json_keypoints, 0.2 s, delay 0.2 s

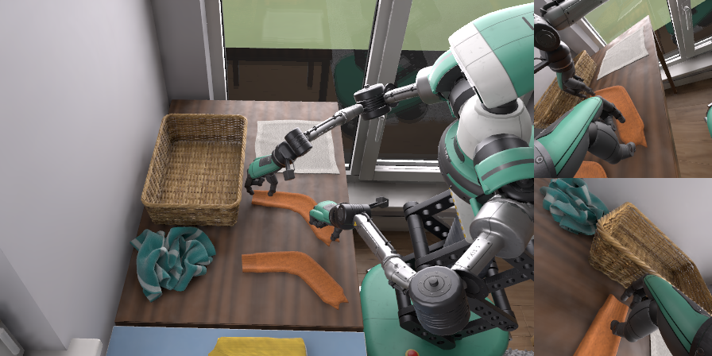R 605 -112 31, -1 0 -100, 100 -7 -1, 24, tips 15 19 125, 16 74 125, 6 43 74, -10 40 66, -21 39 59. L 412 24 32, 2 -2 -100, -46 89 -3, 24, tips 15 -19 125, 16 -74 125, 6 -43 75, -10 -40 66, -21 -39 59. Base. Camera 558 892 1141, 2 -69 -72, -100 -3 0
{"right": {"points": [606.3, -112.0, 151.3, 583.1, -110.8, 31.5, 627.4, -113.7, 31.1], "thumb": [15.3, 19.4, 124.6], "index": [15.5, 74.2, 125.4], "middle": [6.1, 43.4, 74.4], "ring": [-9.6, 40.5, 65.6], "little": [-21.0, 39.4, 59.4]}, "left": {"points": [409.8, 26.0, 151.7, 402.2, 43.6, 31.1, 422.7, 4.2, 32.3], "thumb": [15.3, -19.4, 124.6], "index": [15.5, -74.1, 125.4], "middle": [6.1, -43.4, 74.5], "ring": [-9.7, -40.4, 65.8], "little": [-21.2, -38.9, 59.5]}, "base": [0.0, 0.0, 0.000]}

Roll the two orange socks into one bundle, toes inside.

{"right": {"points": [606.6, -111.8, 132.1, 583.5, -110.7, 12.3, 627.7, -113.6, 11.9], "thumb": [15.2, 19.6, 124.6], "index": [15.5, 74.2, 125.5], "middle": [6.0, 42.8, 74.1], "ring": [-9.8, 40.5, 65.6], "little": [-20.8, 39.4, 59.3]}, "left": {"points": [409.0, 25.0, 132.6, 401.5, 42.6, 12.1, 421.9, 3.3, 13.2], "thumb": [15.2, -19.6, 124.6], "index": [15.5, -74.2, 125.5], "middle": [6.1, -43.7, 75.0], "ring": [-9.7, -40.5, 65.6], "little": [-20.7, -39.2, 60.0]}, "base": [0.0, 0.1, 0.000]}
